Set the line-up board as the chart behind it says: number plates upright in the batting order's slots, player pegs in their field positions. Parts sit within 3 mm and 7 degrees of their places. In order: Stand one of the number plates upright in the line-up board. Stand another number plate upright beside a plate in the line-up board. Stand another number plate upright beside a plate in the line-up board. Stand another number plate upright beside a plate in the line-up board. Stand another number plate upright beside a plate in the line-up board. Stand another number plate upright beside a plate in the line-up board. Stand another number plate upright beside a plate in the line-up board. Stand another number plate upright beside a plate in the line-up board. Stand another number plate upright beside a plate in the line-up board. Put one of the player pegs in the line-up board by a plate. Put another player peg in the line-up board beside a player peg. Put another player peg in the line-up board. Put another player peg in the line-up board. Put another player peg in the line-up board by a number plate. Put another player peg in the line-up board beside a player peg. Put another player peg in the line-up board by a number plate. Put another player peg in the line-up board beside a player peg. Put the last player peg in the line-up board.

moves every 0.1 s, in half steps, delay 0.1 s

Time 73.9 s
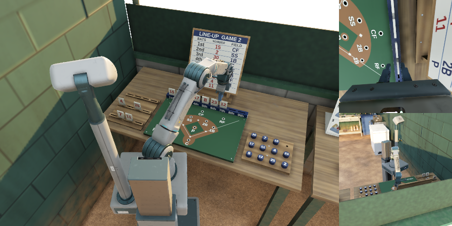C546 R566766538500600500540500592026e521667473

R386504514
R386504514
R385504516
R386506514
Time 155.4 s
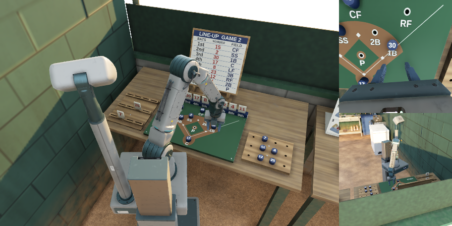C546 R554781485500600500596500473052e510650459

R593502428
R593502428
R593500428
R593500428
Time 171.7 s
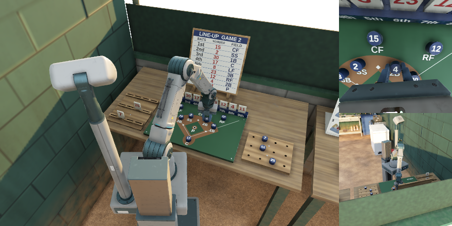C546 R546790515501600500596499473030e506662477

hold
R500500500500500500522
hold
hold
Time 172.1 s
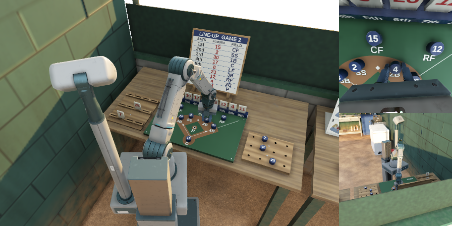C546 R546791515501600500596499473047e506662478

hold
hold
R500492500
R500480500
R507462493
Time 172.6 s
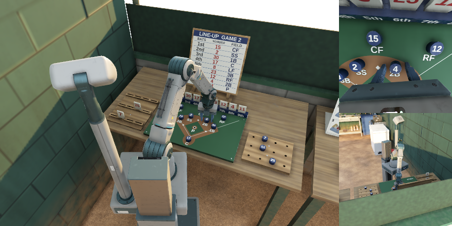C546 R546790515501600500596499473052e506662477

R520444482
R544448464
R569470445
R587494433
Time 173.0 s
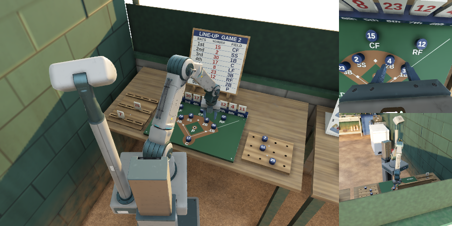C546 R551781510501600500596499473052e505657472

R591502431
R589502430
R589502430
R589502430
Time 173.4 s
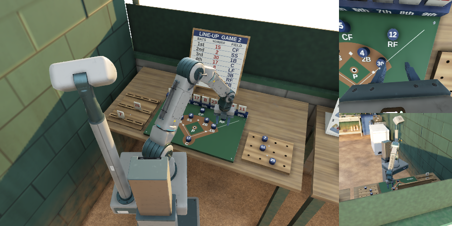C546 R569781496500600500596500473052e516657466

R589502430
R588502432
R589504430
R588502432
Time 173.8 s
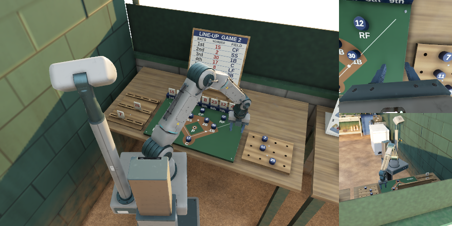C546 R585781483500600499596500473052e527660459

R589502430
R588502432
R588502432
R578502439
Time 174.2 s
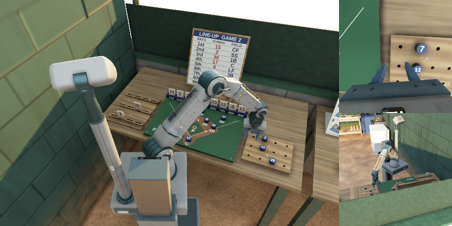C546 R605782468500600499596500474052e538665453

R567506449
R546510464
R530512477
R512510489
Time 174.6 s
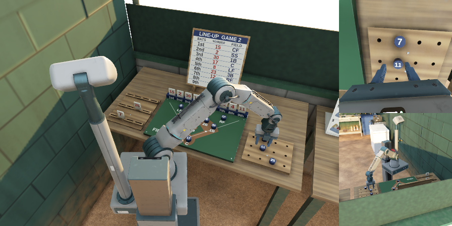C546 R616783459500600499596500473052e546671447

R505504496
hold
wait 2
R499506502
R500514500500500500497
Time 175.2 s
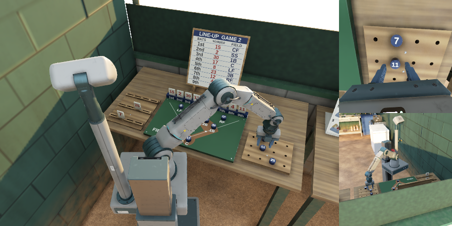C546 R618784457500600499596500474052e548672446

R498526499
R498530499
R500526500
R500516500
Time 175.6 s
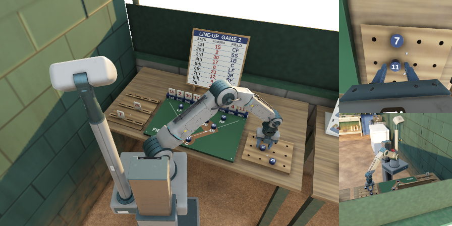C546 R618789457500600499596500474049e549675447

R500508500
hold
hold
R500500500498500499460
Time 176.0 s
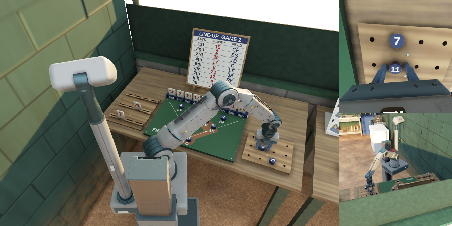C546 R618791457500600499596500474049e550676447

R500500500498500499460
R500498500500500500460
R500498500500500500490
R500496500500500500490
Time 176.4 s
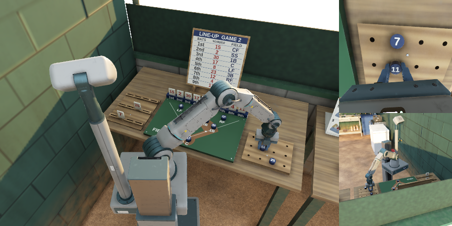C546 R618791457500600499596499474030e550676447

R500488500500500500490
R497472501e488484504
R487446505
R470432516
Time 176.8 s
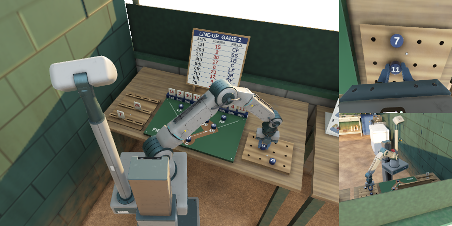C546 R617787457501600499596499473030e549674447

R441444530
R411472541
R395492552
R392498552
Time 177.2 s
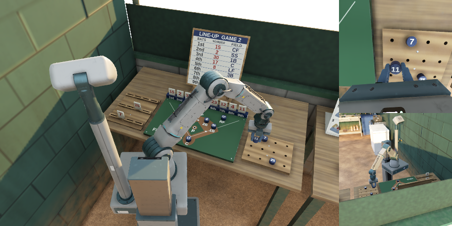C546 R604778464501600499596499473030e539664449

R394500549
R396500550
R395500552
R395500552
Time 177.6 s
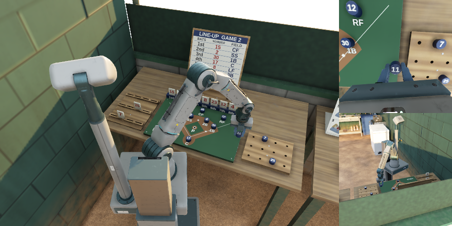C546 R583778474501600499596499473030e526656454

R396500550
R394500549
R394500549
R395500552
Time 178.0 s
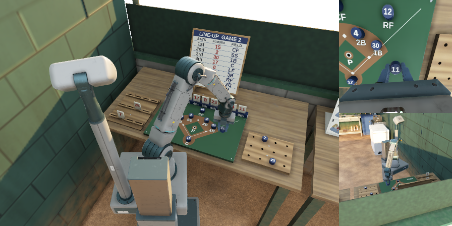C546 R565778483501600499596499473030e514651457

R395500552
R396500550
R396502550
R401506546
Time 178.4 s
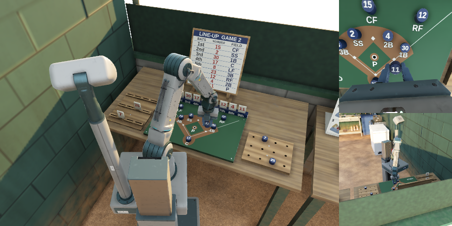C546 R541778495501600499596499473030e503648460

R421522538e461508529
R446538526e479518534
R473540515e497520529
R491530506e506514519
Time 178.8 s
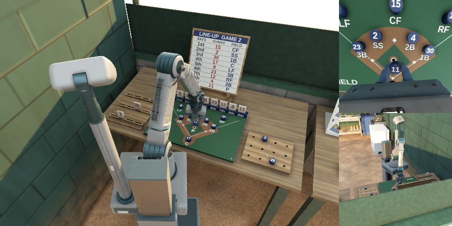C546 R526783502501600499596499473030e494649466

R500514500
hold
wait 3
R499502502
R498504503502500501500
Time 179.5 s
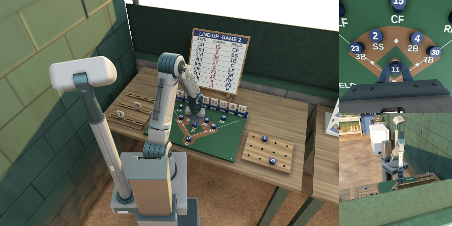C546 R526786502501600499596499473030e495651469

R498508503
R502510501
R502512501
R500512500
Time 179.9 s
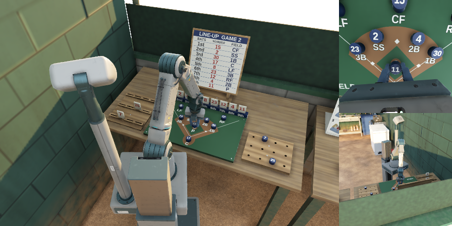C546 R526788502500600500596500473030e496652469

R500512500
R500512500
R500512500
R500510500
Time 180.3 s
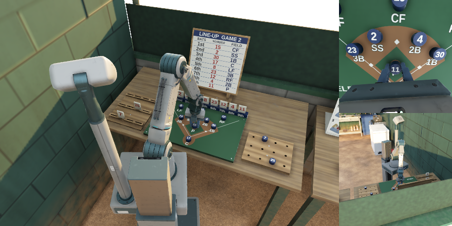C546 R526790502500600500596500473030e498653471

R500506500
hold
hold
R500500500500500500522
hold
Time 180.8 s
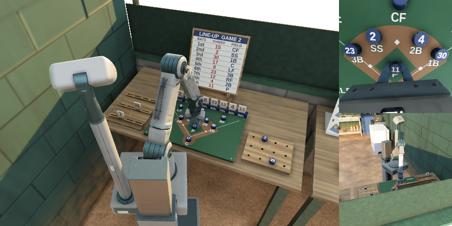C546 R526791502500600500596500473030e498654472

hold
hold
R500498500
R500490500
R500476500
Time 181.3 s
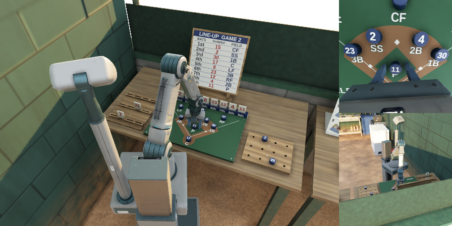C546 R526791502500600500596500473052e498654472

R500450500
R498430499500500500512
R498412496
R497404493500500500516
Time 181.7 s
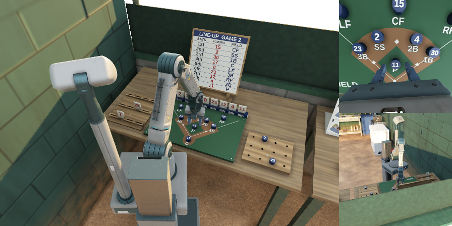C546 R526785503500600500596500473053e494649466

R493402488
R491410484
R489426480
R492442483
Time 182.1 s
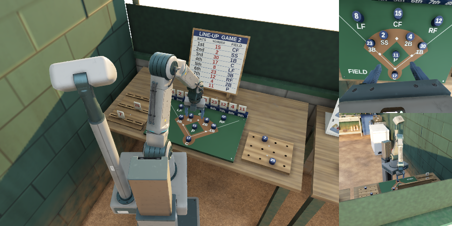C546 R525766501501600500596500473080e488640452

R495462487
R496476492
hold
hold
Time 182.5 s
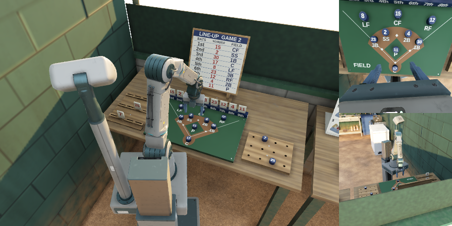C546 R523754498500600500596500473080e485637443

R500500500
hold
hold
hold
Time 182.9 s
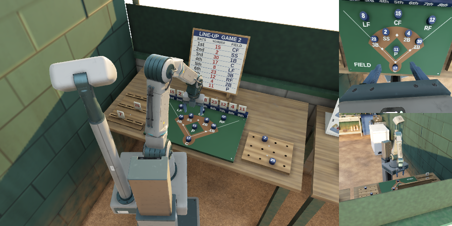C546 R523754497500600500596500473080e485637443

hold
hold
hold
hold
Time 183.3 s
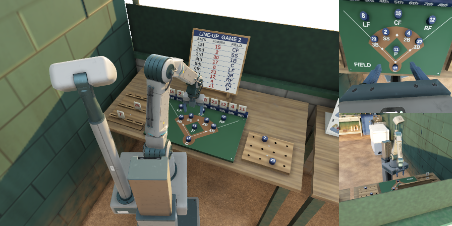C546 R523754497500600500596500473080e485637443

done
